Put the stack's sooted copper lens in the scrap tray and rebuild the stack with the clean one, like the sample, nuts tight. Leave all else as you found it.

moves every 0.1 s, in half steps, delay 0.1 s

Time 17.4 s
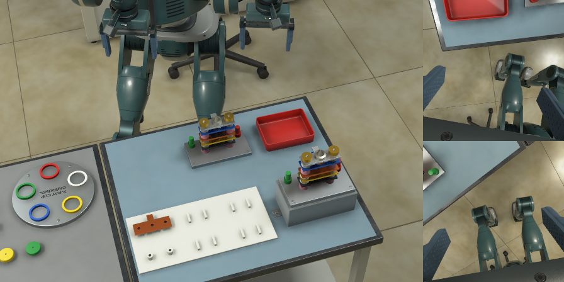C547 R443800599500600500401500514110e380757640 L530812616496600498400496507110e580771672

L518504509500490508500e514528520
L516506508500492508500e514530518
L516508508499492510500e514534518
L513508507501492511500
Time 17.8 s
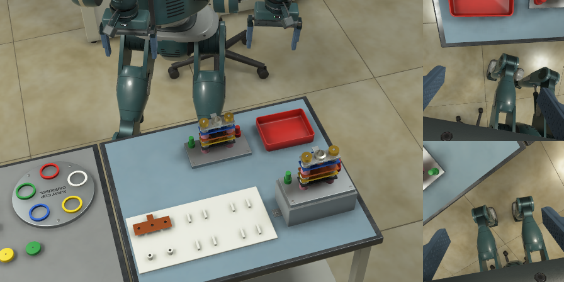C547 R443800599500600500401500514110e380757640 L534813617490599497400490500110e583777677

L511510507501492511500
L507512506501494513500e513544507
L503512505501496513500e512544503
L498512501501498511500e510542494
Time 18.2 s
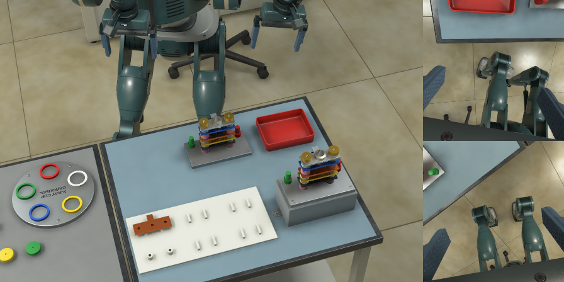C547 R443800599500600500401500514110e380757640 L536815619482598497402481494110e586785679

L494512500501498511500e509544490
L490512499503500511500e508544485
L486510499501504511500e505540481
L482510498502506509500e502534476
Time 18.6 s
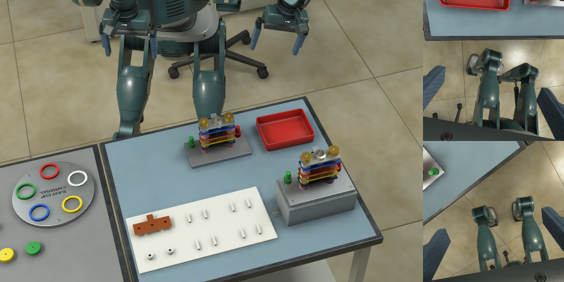C547 R443800599500600500401500514110e380757640 L536817619473596498404473493110e588794677

L478508497502508507500e503530472
L477506494503508505500e500524467
L477502494501508502500e499518465
L477502494500510498500e495516462
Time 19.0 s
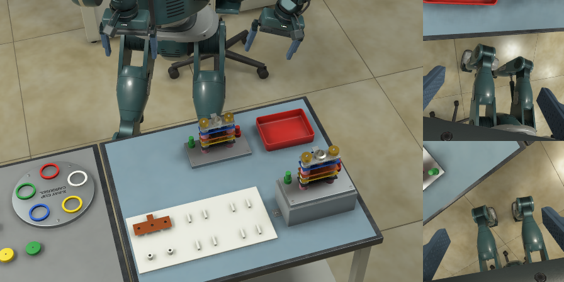C547 R443800599500600500401500514110e380757640 L531819618468595501405468497110e588801672

L477498494501510496500e493512461
Re498498500 L475496494501510496500e493502461
L477496494500510494500e490496465
Re502500500 L479492495498510491500e490488465
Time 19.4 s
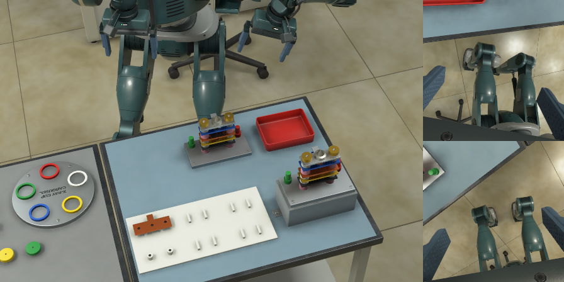C547 R443800599500600500401500514110e380757640 L526819617469595504405469503110e587803664

L481492495499510489500e488484466
L484490496499508489500e490482473
L486490497499506489500e489474477
L491488496497506487500e491474479
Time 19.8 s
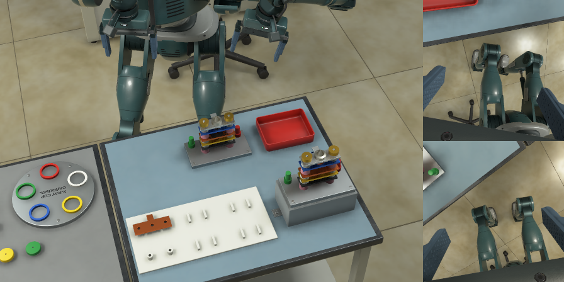C547 R443800599500600500401500514110e380757640 L522818616476597505403476510110e585800656

L493488496495504486500e488472481
L495488497497502487500e491474485
L498488500497502487500e491474487
L500490500497502487500e492474492
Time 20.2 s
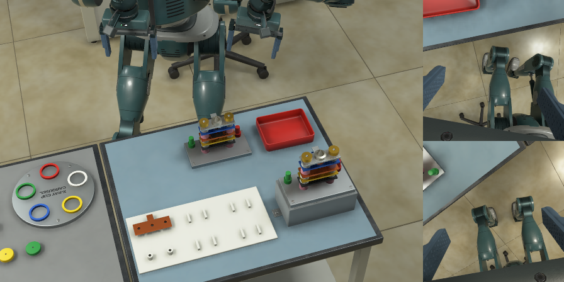C547 R443800599500600500401500514110e380757640 L520815615486599503402485514110e582794653

L500490498497502489500e493476494
L500490498497500489500e493478494
L502490499498498491500e494478499
L502492500498500491500e496480501
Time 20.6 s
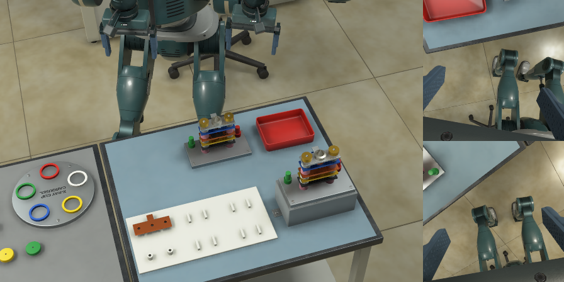C547 R443800599500600500401500514110e380757640 L520813615494600501401494515110e581789651

L502494500498500493500e496484501
L502496500
L502496500499498496500
hold
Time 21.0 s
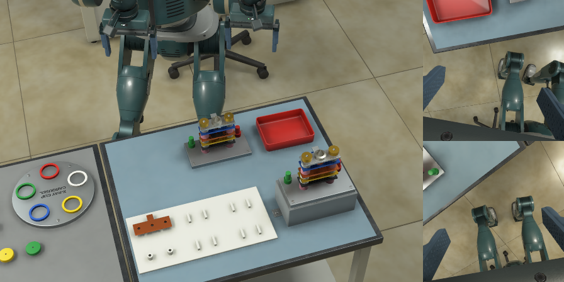C547 R443800599500600500401500514110e380757640 L521811615499600500401499515110e580786651

hold
hold
B501500501
B504503510
B510507525
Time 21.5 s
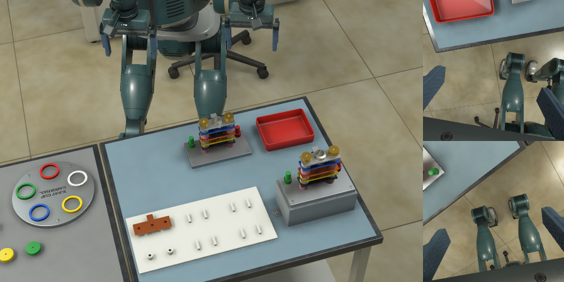C547 R443800599500600500401500514110e380757640 L521811615501600499401501514110e580785651

B517512543
B522515556
B525518565
B527520570
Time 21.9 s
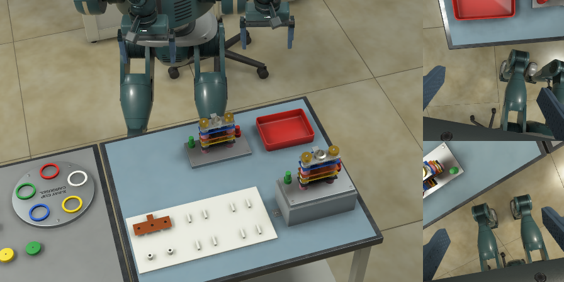C547 R458800591501600500400501503110e391757625 L533811616501600500400501503110e588785658

B527520570
B526518565
B521515555
B515511540
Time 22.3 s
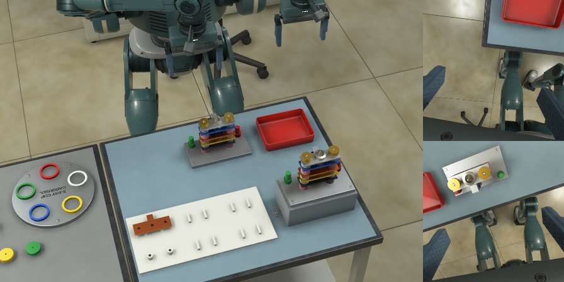C547 R487800581500600500402500482110e415757601 L556811621500600500402500483110e601785673

B509506524
hold
hold
hold
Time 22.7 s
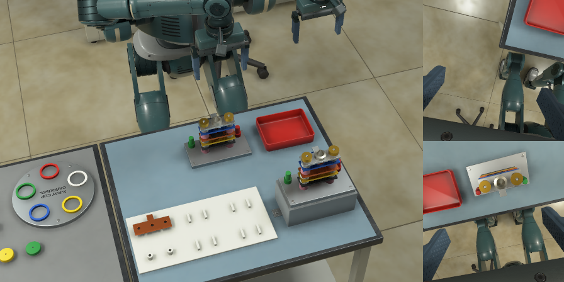C547 R499800579500600500403500474110e426757593 L565811625500600500403500475110e606785680

hold
hold
hold
R484498473500522500460 L493500469492500498500
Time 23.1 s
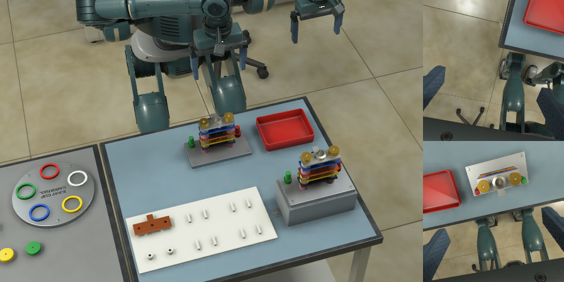C547 R499800580500600500403500475110e425757594 L565811625501600500403501475110e605785680

R469496445500544500500 L485500436483500496500
R454494420500560500500 L478498406475500494500
R451494416502566500500 L474498392469500492500
R459494426500560500500 L473498386467500492500e481468446
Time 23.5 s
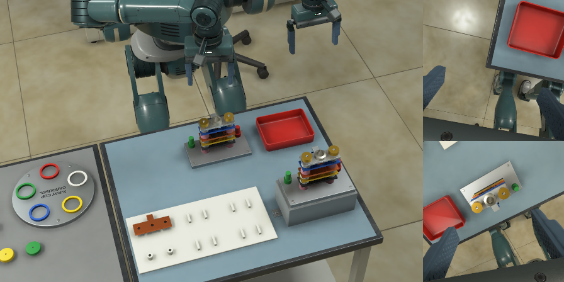C547 R492799568500600500400500507083e422758593 L561811610504599487403500475110e604782674

R469496445500544500500 L474498384467500492500
R483498471500524502500 L474494384465500491500
R494500490 L474494390467502492500
L479496410473502493500
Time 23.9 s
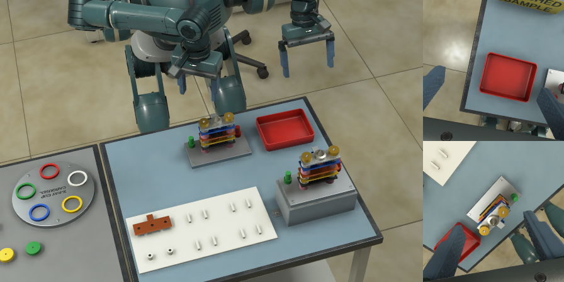C547 R486799558500600501406500534070e420759592 L555811586510593464403501475110e599776662

L487496439480500497500
L492496467488500499500
L497498489
hold
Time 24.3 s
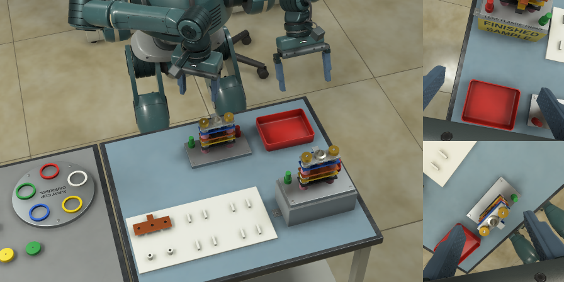C547 R486799558500600500406499534070e420759592 L553810575512588454403500475110e596775654

L500500500
R502502500500504500469
R506516510500518500500e497494505
R512532519500536500500
R515544529500550500500
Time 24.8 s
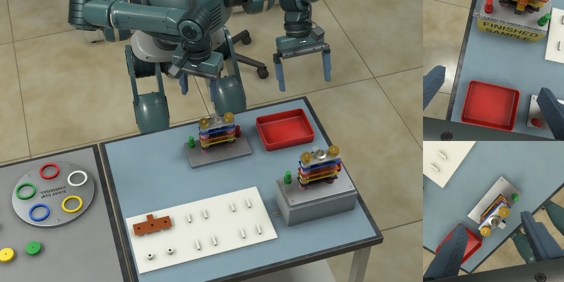C547 R487800559500600500408500539060e420758592 L553810575512588454403500475110e596775654

R518552534500560500500
R520554536500564500500
R522554536498564500500e506490508
R520554534498564500500e512488511
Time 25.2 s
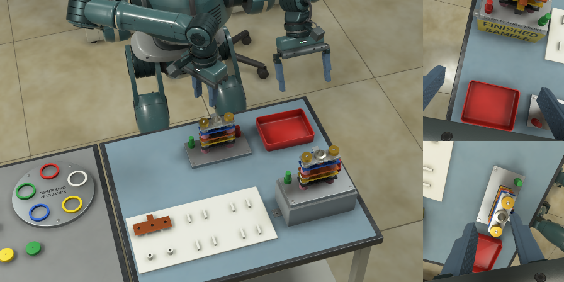C547 R490810565500600500431500572039e420757593 L553810575512588454403500475110e596775654

R519552532500562498500e514490510 Le497494503
R516544527500550498500
R512530519500536500500
R505516512500520500500
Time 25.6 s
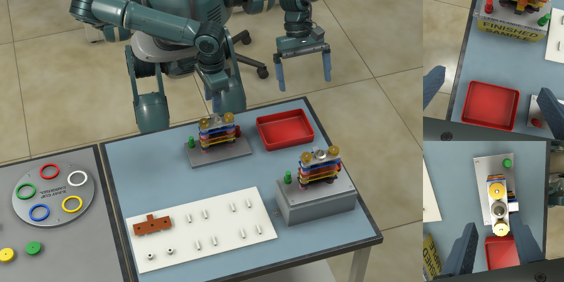C547 R494821572500600500466500594039e423755595 L553810575512588454403500475110e596774655

hold
R500500500
hold
R502502500
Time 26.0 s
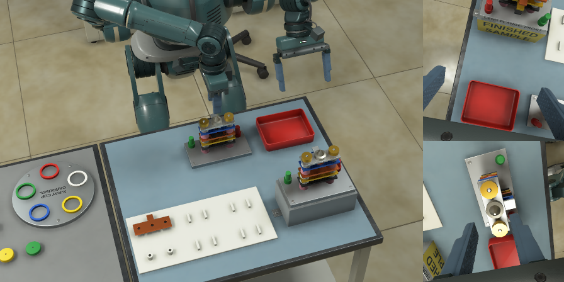C547 R495823573500600500475500597039e424755595 L553810575512588454403500475110e596774655

R502520500
R504540501
R503554503498500500500
R503558503
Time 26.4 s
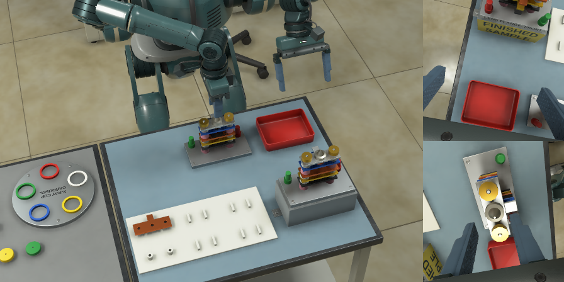C547 R496828573500600500475500597039e424756594 L553810575512588454403500475110e596774655

R502550500
R502540500
R500522500
R500508500
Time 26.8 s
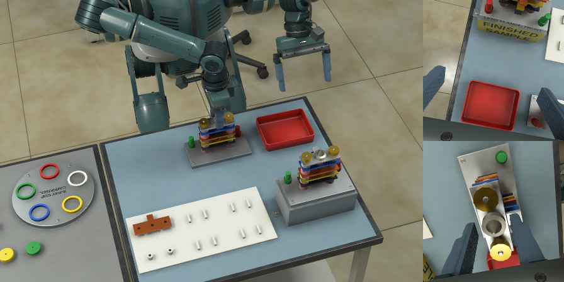C547 R496838574501600499475501597039e426760592 L553810575512588454403500475110e596774655

hold
R500500500500500500484
hold
hold
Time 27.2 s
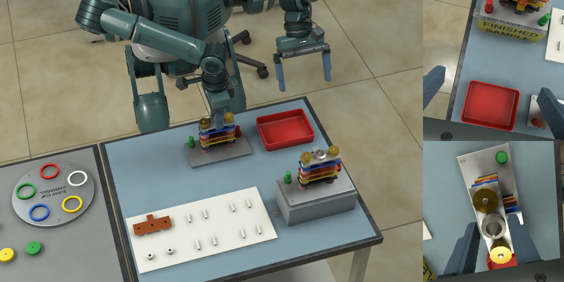C547 R496839574501600499475501597030e426760591 L553810575512588454403500475110e596774655

hold
hold
R500500500500500500495
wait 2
R500468500e499484510
R498438500e494474517 L498502500500502500460
R490424498500490500500e481476518 L479508501506520501460
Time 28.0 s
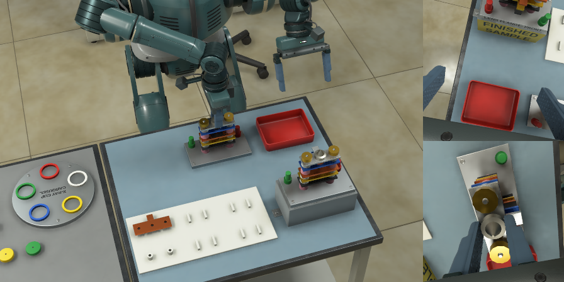C547 R496837574501600499475501597027e426759592 L553810575512588454403500475110e596774655

R477436494500478500500 L459518500512538501460
R460472488500458500500 L441524497516554500460
R446514484501438502500 L434526500518562501460
R438540482501428502500 L432528501519566499460
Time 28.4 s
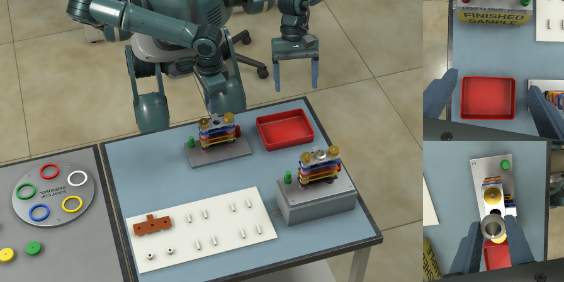C547 R491824572501600498459502591027e419756594 L545813575501591458400501499078e595776652

R435546481500426502500e439534480 L434528502519568497467e477504453
R435546481500428500500e439532487 L434528502518566492500e470500449
R435546481500426500500e439536489 L435528502517568492500e464502446
R435546481502428500500e440540491 L437528503515566489500
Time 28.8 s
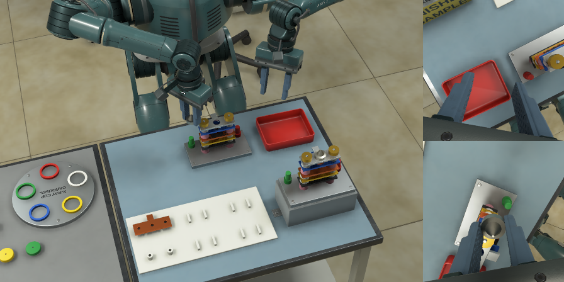C547 R478833569501600499419501558027e406763590 L531819576487596475411500546042e590777642

R435546481500428502500 L437526503516566487500
R436546482500428502500 L440526501512566485500
R438548482500428502500 L442528500510568484500
R446552486500436500500 L442528500508568484500
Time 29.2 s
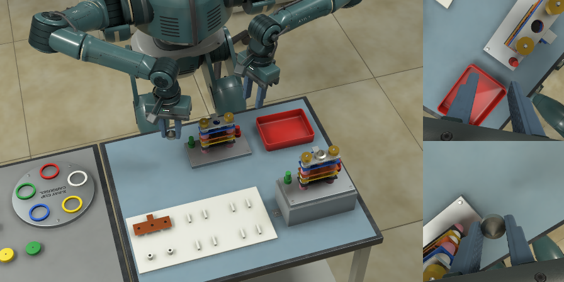C547 R464843565500600499401500510027e394772589 L518824576488599491443500582036e580778630

R457556489500450500500e467532500 L443524498506564483500e438500451
R477564494500470500500e487526495 L453520498504552484500e445496464
R489568495e501524490 L468514498502538490500e461498476
R496562499 L486508499501520496500
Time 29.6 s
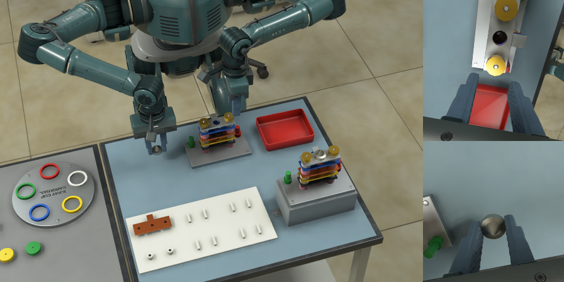C547 R455855563501600499404500474027e387780588 L506830576498600499485500599036e568779620

R500552500 L496504499500508498500
R502530500 L500500500
R500510500500500500512
hold
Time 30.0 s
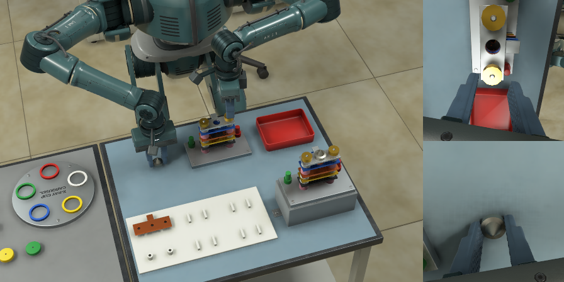C547 R455866562500600499404500473027e388784586 L504831576500600500494500600036e565779618

R500500500 L500500500
hold
hold
hold
L499514498500500502500
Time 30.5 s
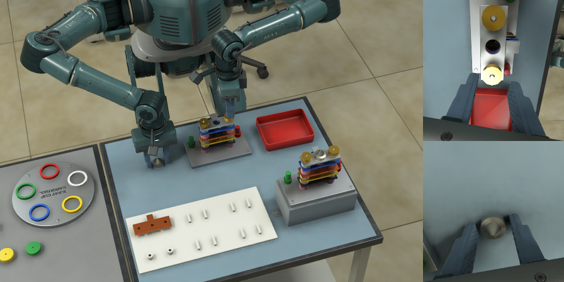C547 R455866562500600499404500473039e388784586 L504831576500600500494500600036e565779618

L497528495501502504500
L497532495
L499526498
L498516501
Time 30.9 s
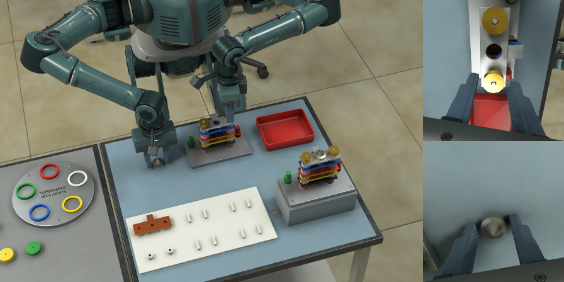C547 R455866562500600499404500473039e388784586 L504835575498600501495499600036e566782618

hold
hold
L502500500500500500481
hold
